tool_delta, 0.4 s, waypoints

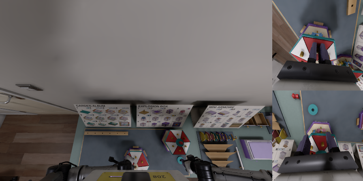R 337 780 -194, 0 100 0, -97 0 -25, 48. L -58 808 -202, 0 100 0, 51 0 86, 10. Base. Head 0 69. Camera 995, 0 93 36, 100 0 0

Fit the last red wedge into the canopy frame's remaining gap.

R500500500 L500500501500500500518 B500500500
